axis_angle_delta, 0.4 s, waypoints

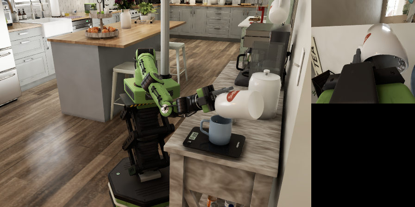R 734 74 231, 77 41 49, 47 15 -87, 13. Camera 1510 -500 593, -86 32 -40, 36 93 -1

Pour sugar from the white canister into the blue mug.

position: -0.5 0.0 0.1; rotation: 0.31 -0.95 0.06 1.9; gripper: 0.0
